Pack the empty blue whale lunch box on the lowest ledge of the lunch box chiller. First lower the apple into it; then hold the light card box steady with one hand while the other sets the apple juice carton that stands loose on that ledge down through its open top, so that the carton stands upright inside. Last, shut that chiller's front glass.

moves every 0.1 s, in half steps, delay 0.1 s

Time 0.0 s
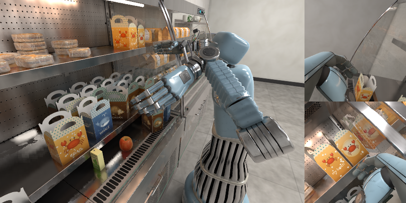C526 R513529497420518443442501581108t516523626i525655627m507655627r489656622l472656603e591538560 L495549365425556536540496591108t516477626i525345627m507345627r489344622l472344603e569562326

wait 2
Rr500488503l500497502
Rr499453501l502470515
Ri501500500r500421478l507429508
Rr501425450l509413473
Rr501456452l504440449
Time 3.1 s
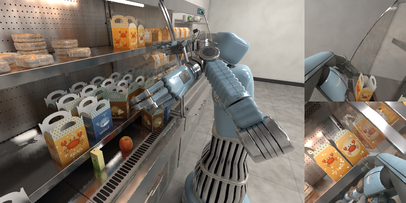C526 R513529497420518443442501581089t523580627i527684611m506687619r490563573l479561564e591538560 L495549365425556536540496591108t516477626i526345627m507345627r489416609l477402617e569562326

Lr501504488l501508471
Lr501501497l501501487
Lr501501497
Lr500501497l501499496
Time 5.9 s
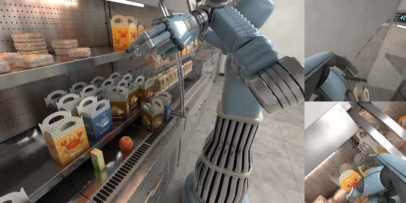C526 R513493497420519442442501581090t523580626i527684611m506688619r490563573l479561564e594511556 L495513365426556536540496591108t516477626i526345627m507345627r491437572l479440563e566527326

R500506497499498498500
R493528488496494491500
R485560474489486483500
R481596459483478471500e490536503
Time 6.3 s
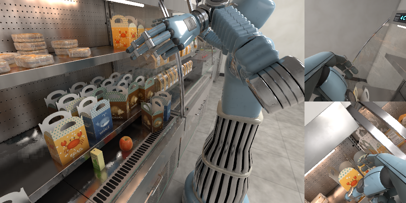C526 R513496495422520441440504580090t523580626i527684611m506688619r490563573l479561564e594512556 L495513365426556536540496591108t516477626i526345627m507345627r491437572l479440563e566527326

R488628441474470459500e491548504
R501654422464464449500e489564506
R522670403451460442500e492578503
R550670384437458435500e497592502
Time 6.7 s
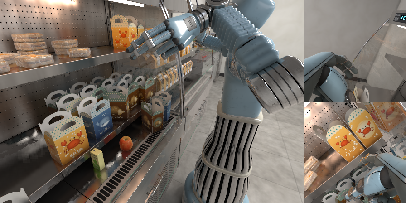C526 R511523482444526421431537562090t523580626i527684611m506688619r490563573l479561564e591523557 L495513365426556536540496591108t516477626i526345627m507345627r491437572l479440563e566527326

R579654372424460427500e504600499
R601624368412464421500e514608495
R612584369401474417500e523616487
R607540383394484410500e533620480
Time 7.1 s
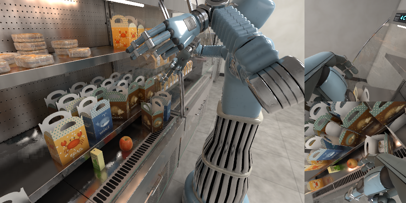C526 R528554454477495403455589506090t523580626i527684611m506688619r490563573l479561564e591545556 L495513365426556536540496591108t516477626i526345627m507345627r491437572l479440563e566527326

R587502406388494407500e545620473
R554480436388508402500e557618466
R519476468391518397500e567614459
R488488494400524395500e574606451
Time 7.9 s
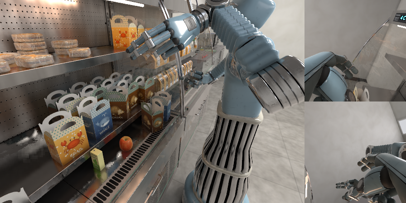C526 R537559438406469483521488403090t523580626i527684611m506688619r490563573l479561564e617591540 L495513365426556536541496591108t516477626i526345627m507345627r491437572l479440563e566527326

R488602511450524415500e572548443
R504600502460518425500e562534453
R513588497470514437500
R516568495478510454500
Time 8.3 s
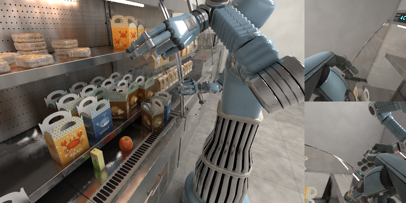C526 R534584441405531502482449416090t523580626i527684611m506688619r490563573l479561564e632602528 L495513365426556536540496591108t516477626i526345627m507345627r491437572l479440563e566527326

R515546493486506468500
R508524497492504483500
hold
hold
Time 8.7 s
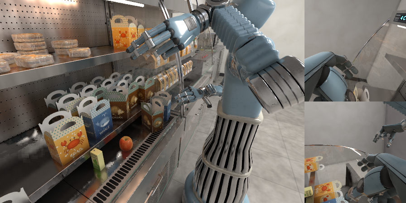C526 R537596440416554501464446424090t523580626i527684611m506688619r490563573l479561564e638604523 L495513365425556536540496591108t516477626i526345627m507345627r491437572l479440563e566527326

hold
hold
R489506496499502496500
R473516491497504490500
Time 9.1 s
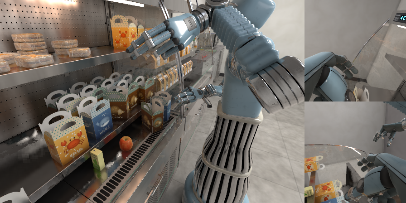C526 R537596440416554502464446424090t523580626i527684611m506688619r490563573l479561564e638604523 L495513365425556536540496591108t516477626i526345627m507345627r491437572l479440563e566527326

R455528484495506484500
R440536480491510479500
R427542477489512473500
R421548475488514471500
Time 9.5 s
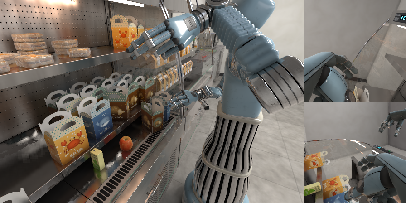C526 R528602437423564503454448428090t523580626i527684611m506688619r490563573l479561564e630607517 L495513365425556536540496591108t516477626i526345627m507345627r491437572l479440563e566527326

R418550475490514470500
R418550475490514470500
R418548475488514471500
R418550475487514470500
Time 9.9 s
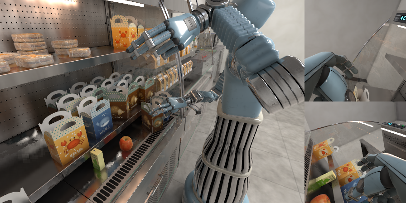C526 R511614432440580505436455438090t523580626i527684611m506688619r490563573l479561564e615609505 L495513365425556536540496591108t516477626i526345627m507345627r491437572l479440563e566527326

R418550475489514468500
R418550475490514470500e423474448
R423546475489512473500e416464466
R433542481490512477500e417458480
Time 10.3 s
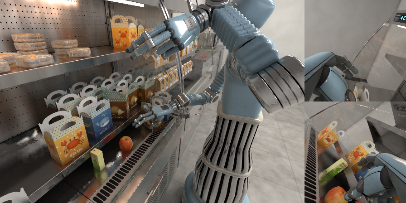C526 R494626426461592503420467449090t523580626i527684611m506688619r490563573l479561564e598606492 L495513365425556536540496591108t516477626i526345627m507345627r491437572l479440563e566527326

R447532487492510483500e433460488
R466520491494506489500e452468494
R483508498
R496502501499500498500
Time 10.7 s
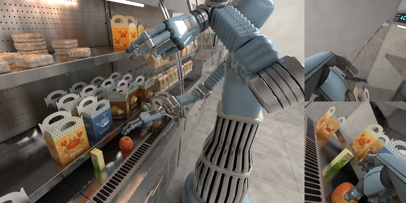C526 R482633422474597500413477456090t523580626i527684611m506688619r490563573l479561564e584597489 L495513365425556536540496591108t516477626i526345627m507345627r491437572l479440563e566527326

hold
hold
R494510502e492494503
R485522504e482486506
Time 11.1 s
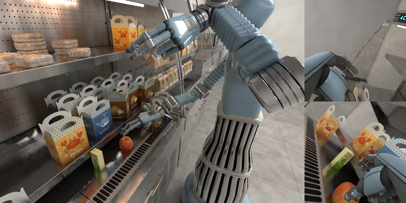C526 R482634422475597499413477457090t523580626i527684611m506688619r490563573l479561564e583596489 L495513365426556536540496591108t516477626i526345627m507345627r491437572l479440563e566527326

R476536508e472478506
R473544511e469474499
R473544511e472476489
R478540507e478480481
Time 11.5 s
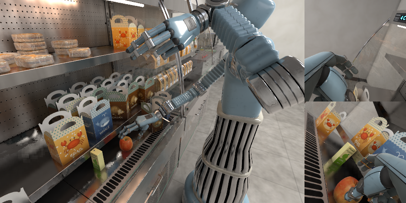C526 R477641424475597500413477457090t523580626i527684611m506688619r490563573l479561564e577592490 L495513365426556536540496591108t516477626i526345627m507345627r491437572l479440563e566527326

R482536503e482484476
R485532504e487486473
R487528503e490488470
R491524502e494490472
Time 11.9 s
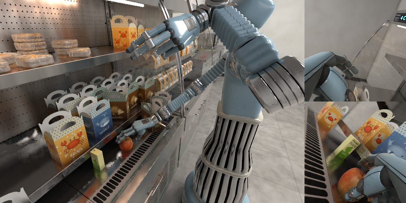C526 R473649425475597499413477457090t523580626i527684611m506688619r490563573l479561564e573588485 L495513365425556536540496591108t516477626i526345627m507345627r491437572l479440563e566527326

R497514502
hold
R501500502
hold
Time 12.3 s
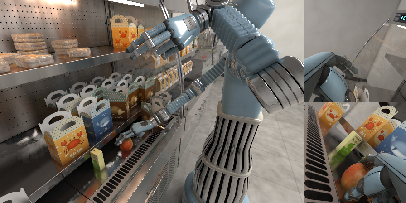C526 R471653425475597499413477457090t523580626i527684611m506688619r490563573l479561564e572587481 L495513365425556536540496591108t516477626i526345627m507345627r491437572l479440563e566527326

Rt501507497i500495504m501495503
Rt501508497m501495504
Rt501508497i500495504m501495504
Rt501508497i500495504m500494504
Rt501508496i500495503m500494503
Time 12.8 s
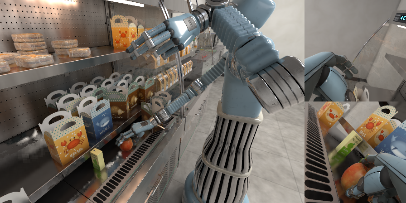C526 R471653425475597499413477457078t524587624i527680615m507683623r490563573l479561564e572587481 L495513365426556536540496591108t516477626i526345627m507345627r491437572l479440563e566527326

Ri499495504m500495503
Rm500495502
Rm500494503
Rm501495503
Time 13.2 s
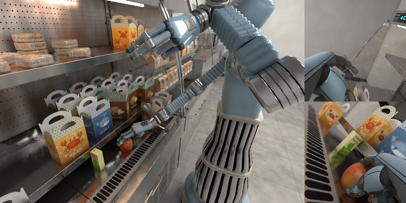C526 R471653425475597499413477457072t524590622i527678616m506678626r490563573l479561564e572587481 L495513365426556536540496591108t516477626i526345627m507345627r491437572l479440563e566527326

Ri500496503m501497502
hold
hold
R503484500 L494512492503502500500t500492501i500512500m500512500e514514495
R506466498500502500500e489492541 L484530482504506499500t500490502e536524485
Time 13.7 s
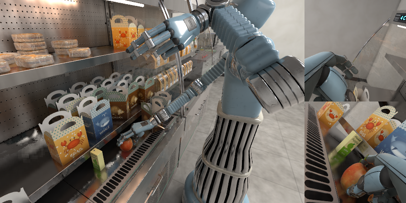C526 R471652425475597499413477457071t525589623i527677617m507676626r490563573l479561564e572587481 L495513365426556536541495591108t516477626i526345627m507345627r491437572l479440563e566527326

R512442499500504503500e485484559 L475550471506508498500t500489500i500512500m500512500e560532480
R518424507499506506500e487480568 L470566460508510497500t500488500i500512500m500512500e567546482
R522424519498514511500e502494562 L466582458509510496500t500489500i500511500m500511500e562560488
R519426528496522518500e521516544 L464592459511510494500t500493500i500505500m500505500e555560493
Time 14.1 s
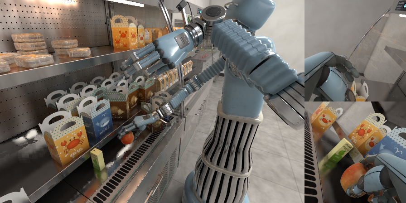C526 R474639426471596501412474461071t525589623i527677617m507676626r490563573l479561564e570585493 L489525358430556544546490588083t516463627i526363627m506363627r491437572l479440563e577534322

R522424539496528521500e531528534 L468598464511508492500i500503500m500503500
R527420545496530518500e531526527 L474602469510506490500t500496498
R532416549498532514500e524518522 L479604479509504488500t500496500
R532414549501532512500 L481606485506502485500t500499500i500502500m500502500r500500499
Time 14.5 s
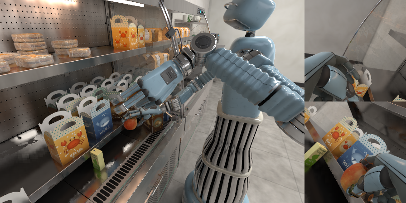C526 R479623435460591505410461481071t525589623i527677617m507676626r490563573l479561564e575589502 L482547351436557552550480584072t516456628i526368627m506367627r491437572l479440563e587545322

R535412546503530508500 L485608494505500484500t500498500i499500500m501500500
R537410545502528503500 L490608503504498482500t500499500i500499500
R540410542503528500500e496496501 L495608514501494482500i500499500
R541412544504526499500e489490498 L497606522498494481500
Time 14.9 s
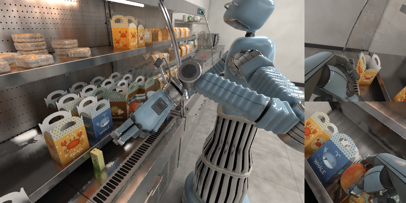C526 R487604445458589515409457500071t525589623i527677617m507676626r490563573l479561564e579591504 L479571350443562554547471583070t516454628i525368627m507368627r491437572l479440563e588550322

R542416548503526498500e489490496 L497602530497492480500
R546424553504526495500e489492496 L501600537494492479500m499500500
R553438563503526490500e496498498 L500598546490490480500
R557454572502524489500e507508500 L497594552485490481500
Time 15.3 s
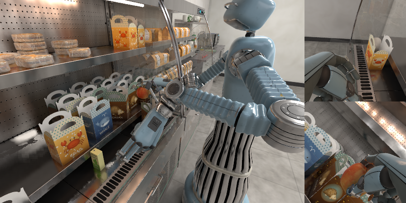C526 R498587456464590524410460516071t525589623i527677617m507676626r490563573l479561564e577589504 L479595357450572548537467587070t516454628i526368627m507368627r491437572l479440563e579550324

R559474578500524487500e516512511 L491588557481490482500e400538544
R560494582500522487500e521512524 L483584563476490485500
R557512585499520486500e531514534 L465574569471492492500e392568580
R554524587498518484500e548528526 L451558570468494497500e391550591
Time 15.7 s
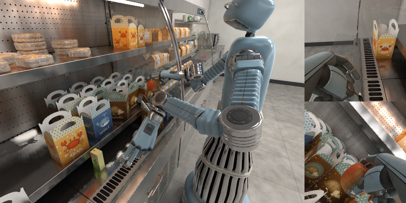C526 R511583473477593528410469531071t525589623i527677617m507676626r490563573l479561564e580591507 L476615369455584532526478594070t516454628i526368627m506368627r491437572l479440563e558558333

R550530588495516484500e560536520 L439538562466496505500e395518590
R547534585494514482500e563534517 L433524551467500510500e398484588
R537538578491510479500e565534506 L429508539468504514500e407464586
R527544568489506478500e560530500 L429498532471504517500e422462582
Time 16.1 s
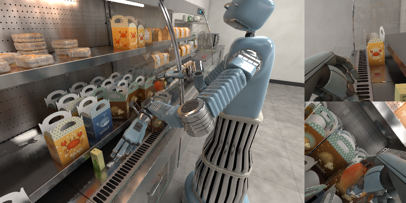C526 R522590491492597525411482541071t525589623i527677617m507676626r490563573l479561564e592598513 L462622380450586508524505597070t516454628i526368627m506368627r491437572l479440563e534563353

R516540551488504481500 L441492522477504515500e444472568
R506532531490502487500 L458492517483504511500e465482549
R501518514495500494500 L479494509e484490525
L494498502498502501500e495496506
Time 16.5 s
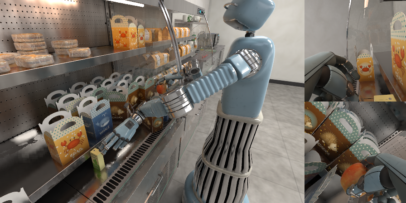C526 R526599500505599516410498544071t525589623i527677617m507676626r490563573l479561564e602603513 L449621384441581496525523594070t516454628i526368627m506368627r491437572l479440563e521557368

hold
hold
hold
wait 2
L501498502
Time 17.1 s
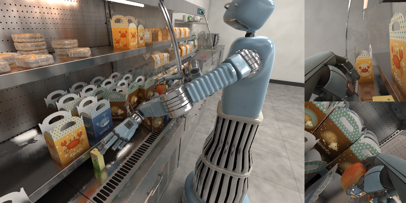C526 R526599501505599516410498544071t525589623i527677617m507676626r490563573l479561564e602603513 L449621384441581496526523594070t516454628i526368627m506368627r491437572l479440563e521557369

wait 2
L503500500
hold
R500506500499500498500 L494504499t500495500i500505500m500505500
R500520500498502494500 L483514498e492498516
R498536501497504490500 L470526497t500495500i500505500m500505500e486496528
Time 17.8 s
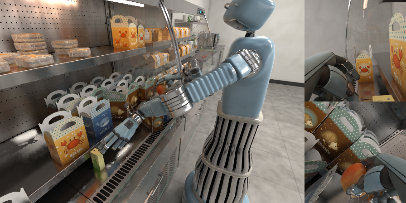C526 R526600501506599516410498544071t525589623i527677617m507676626r490563573l479561564e602603513 L449621384441581496526523594068t516454628i526369627m506369627r491437572l479440563e521557369

R496550501495504486500 L458534497500502500500t500495500i500505500m500505500e483500541
R496560501492504486500 L454540500t500495500i500505500m500505500e483506551
R496564501491504484500 L462538504t500495500i500505500m500505500e488512550
R494564502491504482500 L472536509t500495500i500505500m500505500e490516550
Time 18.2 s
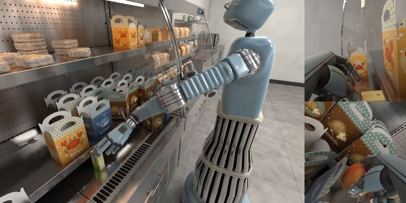C526 R525610501516598511412509546071t525589623i527677617m507676626r490563573l479561564e604604511 L440628384441581496527523593054t516447628i525376627m506376627r491437572l479440563e517558378

R493562500491502482500 L477532510t500496500i500505500m500505500e494514545
R492560499488502484500 L485522507t500496499i500505500m501505500e495510534
R494556499486504485500e495496506 L495508504t500496499i500505500m501505500
R497552500487504487500e494492515 Lt500496499i500505500m500505500
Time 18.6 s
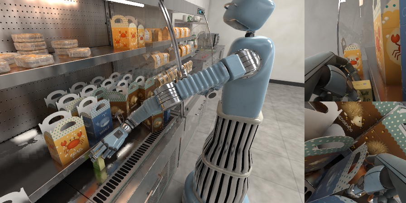C526 R524624500530595503415525547071t525589623i527677617m507676626r490563573l479561564e604605509 L435635385441581497527523593043t517442628i525382627m507382627r491437572l479440563e516561387

R498548501487504490500e498494511 Lt500495499i500505500m500505500
R500544500488504491500e500494513 L500500500t499495499i500505500m500505500
R500540497491502492500e498494514 Lt499501500i500505500m500500499
R499536496494504492500e496496505 Lt500499500i500501500m500501500
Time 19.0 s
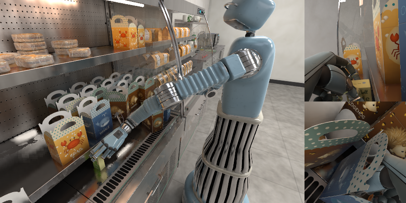C526 R524635500539592493420538546071t525589623i527677617m507676626r490563573l479561564e603604512 L435635385441581497527523593032t517435627i526387627m507386627r491437572l479440563e516561388

R498528491496508495500e493498498 Lt500496500i500501500m500503500r500500497l501500498
R499520488498508497500e492500496 Lt501492499i499502499m500505499r500501496l501500496
R500512493 Li499503499
Lt500493499i499505499m499505499r500500496l501500496
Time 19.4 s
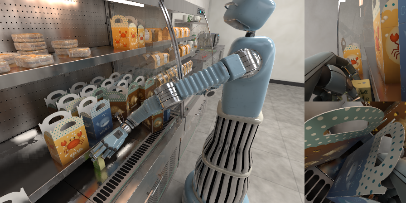C526 R524641498543590488424543549071t524589622i526677617m506676626r490563573l479561564e601603512 L435636386441581497527523593031t516435627i526388627m507387628r491438570l480439560e516561388

Lr500500496l501500497
L500500500r500500496l501500497
Lm500505499r499500496l500500497
hold
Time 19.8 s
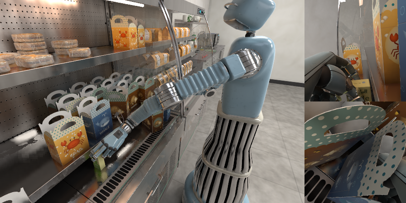C526 R524641498543590487424543549071t524589622i526677617m506676626r490563573l479561564e601603512 L435636386441581497527523593030t516434627i525388627m506387627r491438565l480439556e516561388

L499500498r499500496l500500497
hold
L500500497r500499497l500499497
hold
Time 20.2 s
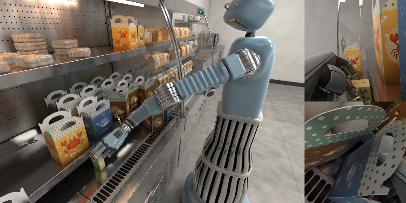C526 R524641498543590488424543549071t524589622i526677617m506676626r490563573l479561564e601603512 L435636385441581497527523593030t516434627i525388627m507387627r491439561l479439553e516561388

hold
Rt499492503i500500501m500500501 Lr499498499l500499499
Rt500497501i500500501m500500501
Rt499492503i500500499
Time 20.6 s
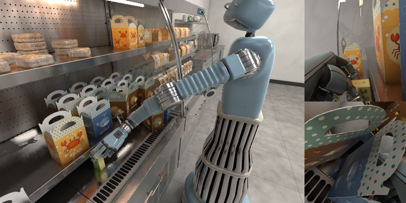C526 R524641498543590488424543549072t524588623i526677617m506677626r490563573l479561564e601603512 L435636385441581497527523593030t516434627i525388627m507387627r491438559l478438551e516561388

R502502499t499492502i500500499m500500499 Lr500498499l501500500
L500500500
Rt500498501
Rt500501500
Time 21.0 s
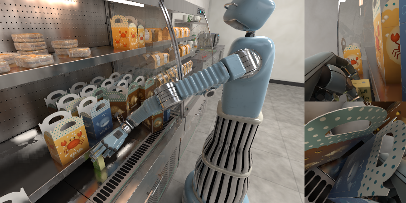C526 R524642498543589487424543549080t523580625i526677616m506676626r490563573l479561564e601603512 L435636385441581497527523593030t516434627i525388627m507387627r491436558l478437551e516561388

hold
hold
R501486502502498503500 L508488497
R501470504505496506500 L518476494500502500500e491464479
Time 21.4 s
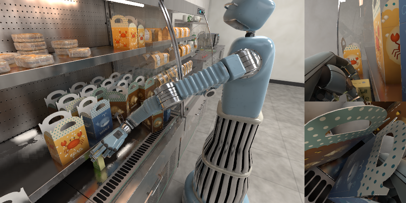C526 R524642498543589487424543549079t523581625i526677616m506676626r490563573l479561564e601603512 L435636385441581497527523593030t516434627i525388627m507387627r491436558l478437551e516561388

R499456506509496508500t500501500 L533464497501506502500e492450466
R500450507510496510500 L548462511500512500500
R500444507514494512500 L556474538500520500500e498460471
R505438506518492514500t500501500 L560488559500528500500e494466495
